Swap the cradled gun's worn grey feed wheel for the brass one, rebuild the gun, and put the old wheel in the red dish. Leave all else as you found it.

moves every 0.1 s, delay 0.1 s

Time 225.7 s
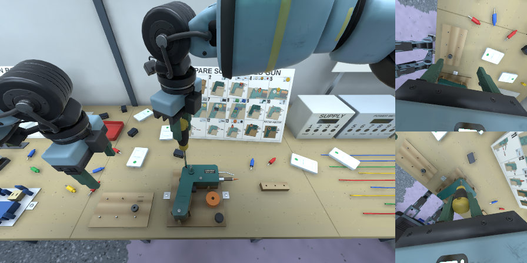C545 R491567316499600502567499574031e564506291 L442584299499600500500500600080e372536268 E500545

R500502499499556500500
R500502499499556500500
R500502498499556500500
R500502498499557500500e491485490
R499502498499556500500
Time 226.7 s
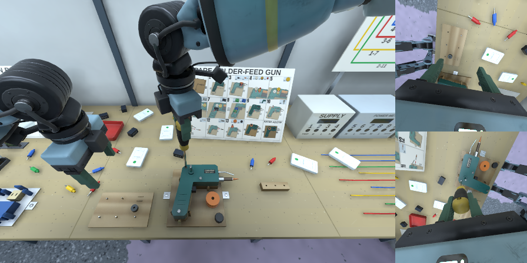C545 R491567315501600501531500405031e556492281 L441584299499600500500500600080e372536268 E500545

R499494500500505501500e507506506
R499491500500484500500e510511509
R500493500500466500500e508511509
R500494501500452500500
R500496501500446500500
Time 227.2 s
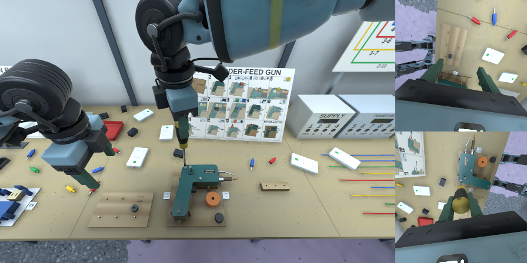C545 R491564315500600501551501414031e560496285 L442584299499600500500500600080e372536268 E500545

R500498500500445500500
R500499500500444500500
R500500500500444499500
R500500500500444499500
R500500500500444500500e503511506
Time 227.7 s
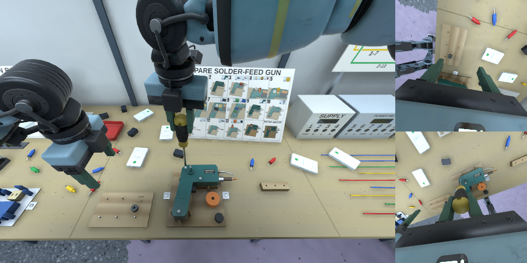C545 R491563316501600502600499503031e563505290 L442584299499600500500500600080e372536268 E500545

R500500500500444500500
R500500500500444500500
R499500500500444500500
R500500500500445500500
R500500499500447500500e502507503
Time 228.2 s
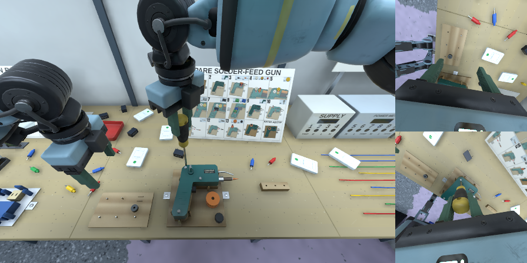C545 R491563316500600502546498589031e565512293 L442584299499600500500500600080e372536268 E500545

R500500500500448500500e501503501
R500500500500447500500
R500500499500445500500
R500500499500444500500e500507503
R501501500500444499500
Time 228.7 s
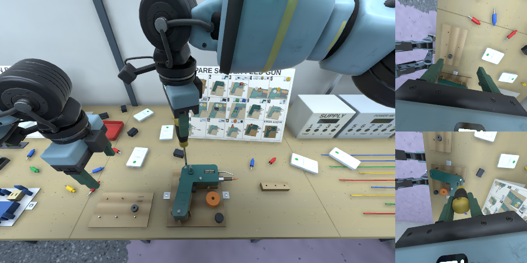C545 R491563315498600501447498585031e566515294 L442584299499600500500500600080e372535268 E500545

R500500500500444499500
R500500500500444500500
R500499500500446500500
R501500500500448499500
R500500500500460499500
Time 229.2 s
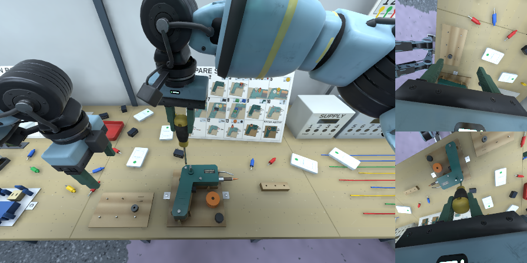C545 R491563316499600501400499496031e565521296 L442584299499600500500500600080e372536268 E500545

R500500500500474500500
R500500500500487500500
R501500500500495500500
hold
hold
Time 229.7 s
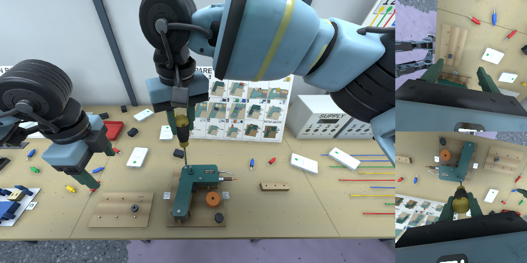C545 R492564316500600500408500462031e565523297 L442584299499600500500500600080e372536268 E500545

hold
R499502500500494500500e500497499
R499505499500488500500
R499507499500487500500
R499509500500490500500
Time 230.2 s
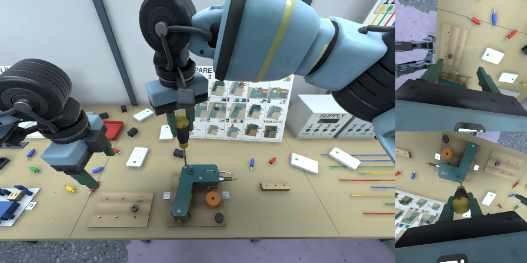C545 R491565315500600501414500450031e565523297 L442584299499600500500500600080e372535268 E500545

R500507500500503500500
R500504500500518500500
R500503500500533500500
R499503500500546500500
R499502501500553500500
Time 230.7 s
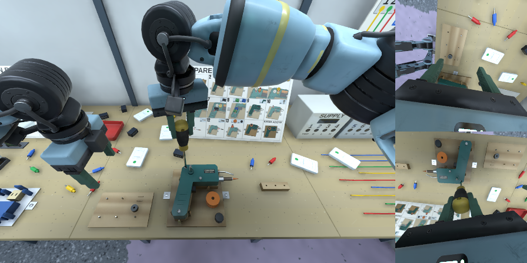C545 R491567315499600500400499491031e565523297 L442584299499600500500500600080e372536268 E500545

R499502501500556500500
R499502501500557500500e501490497
R500502501501557500500
R500502500501557500500
R500502501500557500500
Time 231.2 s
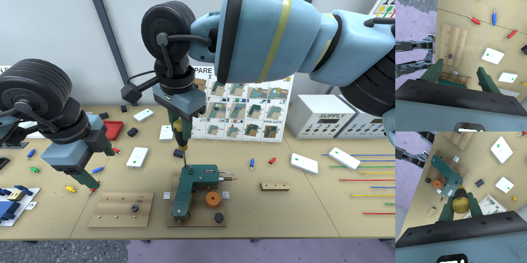C545 R491567315499600501444498583031e565518295 L442584299499600500500500600080e372536268 E500545

R500502501500557500500
R500502501500558499500e497486495
R500502501500557499500
R501502500500557500500
R501502500500557500500
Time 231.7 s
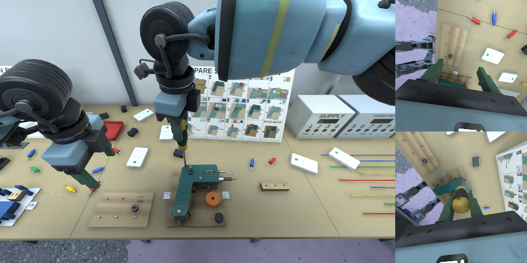C545 R491567316499600502547498588031e565512293 L442584299499600500500500600080e372536268 E500545

R501502500500557500500
R501502500499556500500e496486494
R500502499499556500500
R500502499500557499500
R500502499500557500500
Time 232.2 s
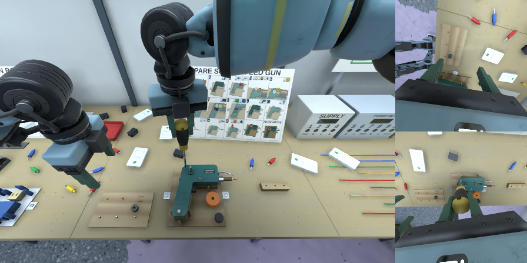C545 R491568316500600502600500499031e563505290 L441584299499600500500500600080e372536268 E500545

R500502499499556500500
R500502499499554500500
R500500498500545500500e495487492
R500499498500532500500
R499495499500510500500
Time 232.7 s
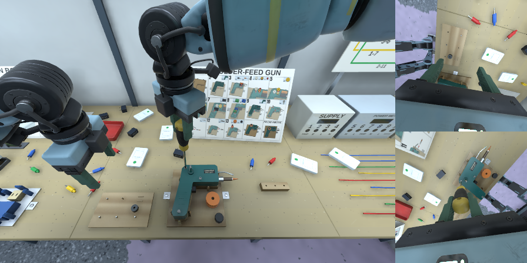C545 R491568316501600501562500422031e560499286 L442584299499600500500500600080e372536268 E500545

R499492500499489500500
R500491501499469500500
R500493501500454500500
R500496501500447500500
R500498500500444500500e505511506
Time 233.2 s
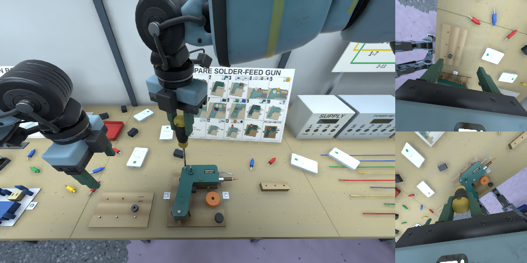C545 R491564316501600501596499473031e562503289 L442584299499600500500500600080e372536268 E500545

R499499500500444500500
R499499500500444500500
R499500501500443500500
R500501500500443500500e504511505
R500500500500443500500
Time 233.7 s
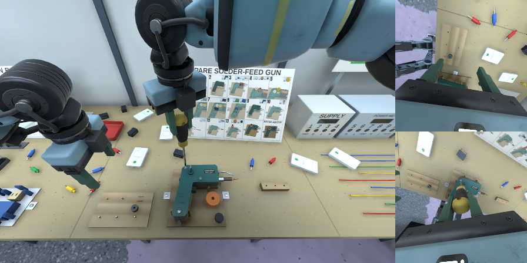C545 R491564316500600502569498572031e564509292 L442584299499600500500500600080e372536268 E500545

R499499499500444500500
R499500499499444500500
R500500500500443500500
R500500500500443500500e501508503
R500500499500444500500
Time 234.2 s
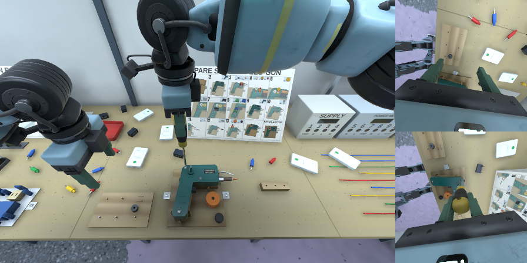C545 R491563316499600501469498595031e565516294 L442584299499600500500500600080e372536268 E500545

R500500499500444500500
R501501499500443499500
R501500499500443499500
R500500500500443500500
R500500500500444500500e499507502
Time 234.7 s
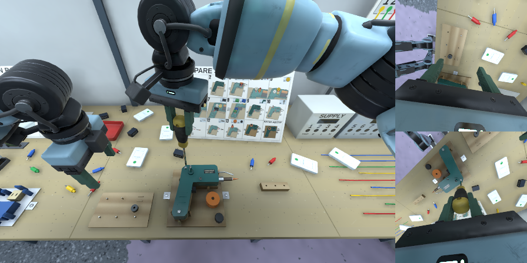C545 R491564315499600501401499517031e565522296 L442584299499600500500500600080e372536268 E500545

R501500500500444500500
R501499500500445500500
R501500500500450499500
R501500500500462499500
R500500500500476500500e499499500
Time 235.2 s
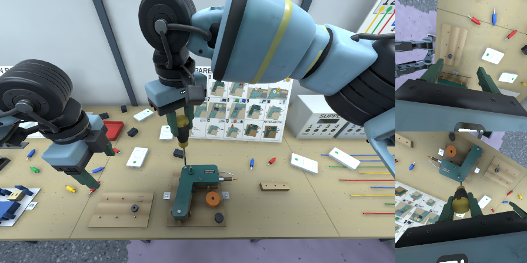C545 R491564315500600500428500430031e564525297 L442584299499600500500500600080e372536268 E500545

R500500500500488500500
hold
hold
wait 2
R500502500
R500504500
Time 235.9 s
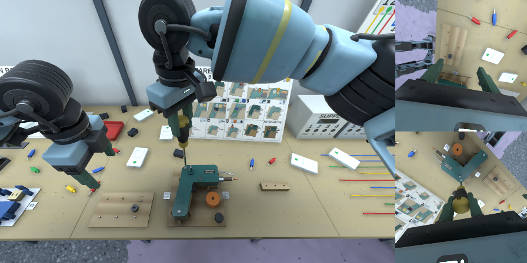C545 R491564316500600500436500423031e564525297 L442584299499600500500500600080e372536268 E500545

R500507500
R500509500500501500500
R500508500500507500500
R500505499500516500500
R500503500500530500500
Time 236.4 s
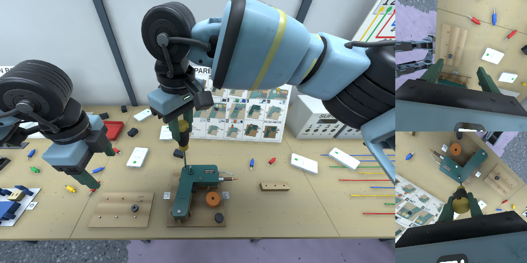C545 R491568315500600500427500431031e565527298 L442584299499600500500500600080e372536268 E500545

R499502500500542500500
R499502500500550500500
R499502500500555500500
R499502501500557500500e501492498
R500502501500557500500
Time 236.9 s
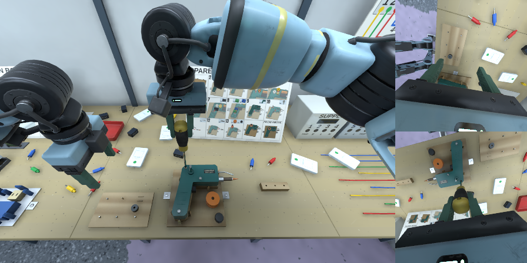C545 R491568315499600500402499518031e565524297 L442584299499600500500500600080e372536268 E500545

R500502501500557500500
R500502500501557500500
R500502500500557500500e500489497
R500502501500557500500
R500502501500557499500
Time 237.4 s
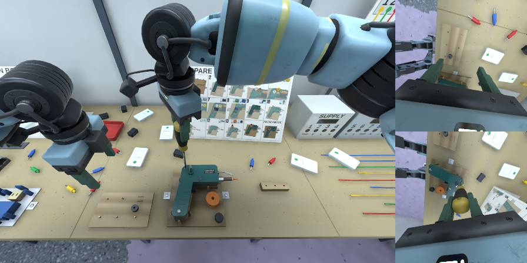C545 R491568316498600501470498595031e565519296 L442584299499600499500501600080e372536268 E500545

R500502501500557499500
R501502500500557500500e500489496
R501502500500557500500
R501502500500556500500
R501502500499557500500
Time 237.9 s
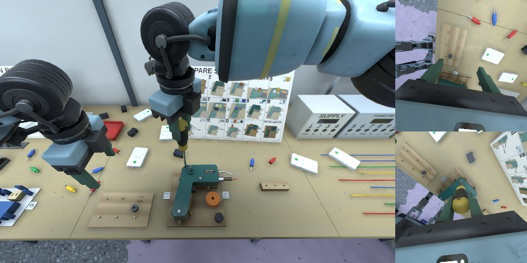C545 R491567316499600502570499572031e565513294 L442584299499600500500500600080e372536268 E500545

R501502500499557500500e497486494
R500502499500556500500
R500502498500557500500
R500502499499557500500
R500502499499556500500
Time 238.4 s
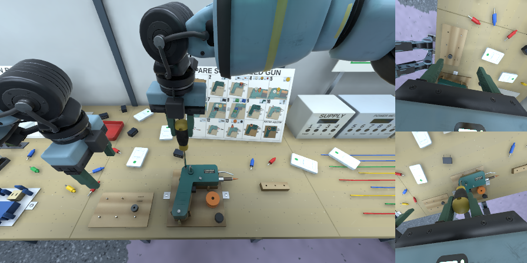C545 R491567316500600502596500472031e563506290 L442584299499600500500500600080e372536268 E500545

R499502498499557500500
R499502498500557500500e494485491
R499502498500554501500
R499500499500544501500
R499499499500530501500
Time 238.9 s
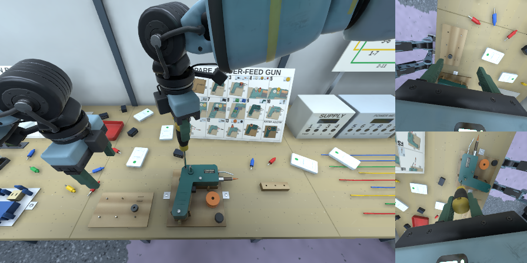C545 R491567315501600501528501404031e560499286 L442584299499600500500500600080e372536268 E500545

R499495500500509501500
R499491500500488501500
R500491500500468500500
R501494501500453500500
R500496501499447500500
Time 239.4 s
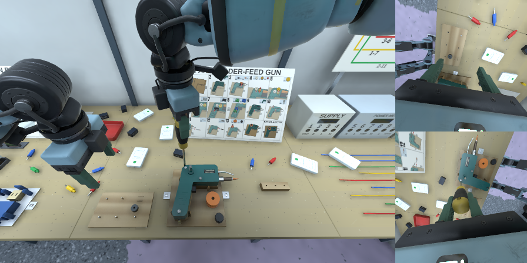C545 R491564315500600501558501419031e562500287 L442584299499600500500500600080e372536268 E500545

R500498501500445499500e503511507
R500499501501444500500
R500500500500443500500
R500501500500444499500
R499500501500444500500
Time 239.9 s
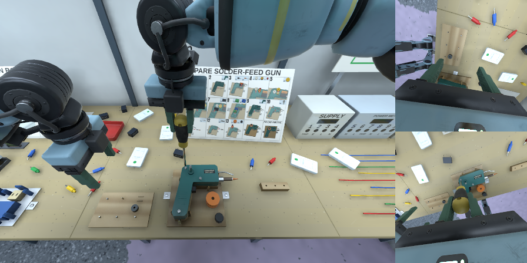C545 R491564316501600502599499511031e564508291 L441584299499600500500500600080e372536268 E500545

R499500500500443500500e500510505
R499500500500444500500
R499500499500444500500
R499500500500444500500
R500500500500443500500
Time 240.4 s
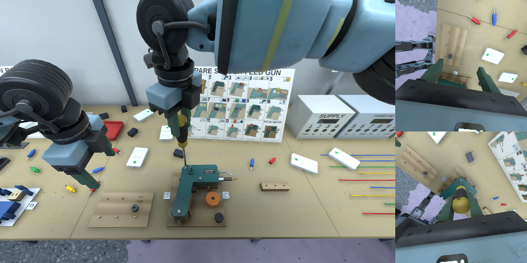C545 R491564316500600502537498593031e565514294 L442584299499600500500500600080e372536268 E500545

R500500500500444500500
R500500499500444500500e501506502
R500500499500444500500
R500499499500443500500
R500500499500443499500
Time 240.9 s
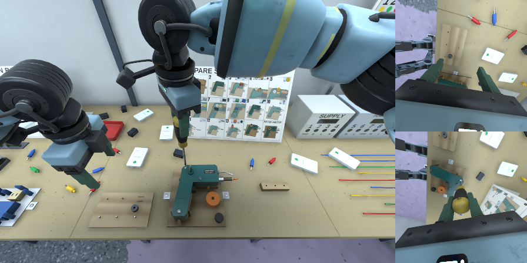C545 R491564316499600501435498576031e565519296 L442584299499600500500500600080e372536268 E500545

R500500499500443499500
R501500500500444500500
R501500500500446500500
R501500500500450500500
R500500499500462499500e499501500
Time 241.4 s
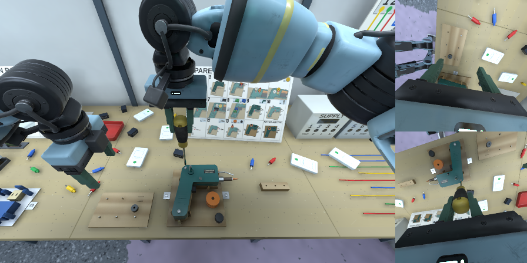C545 R491564315499600501401499483031e565525297 L442584299499600500500500600080e372536268 E500545

R500500499500476500500
R500499500500488500500
hold
hold
hold
hold
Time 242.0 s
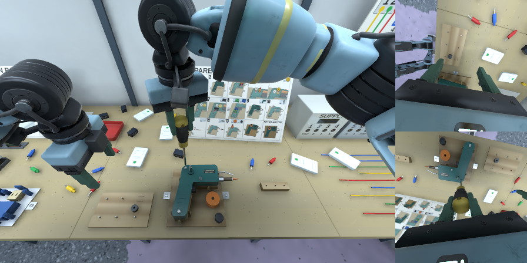C545 R491564315500600500408500461031e564524297 L442584299499600500500500600080e372536268 E500545

R500502500
R500504500
R500507500
R500509501500501500500
R500508501500507500500
R500506500500515500500
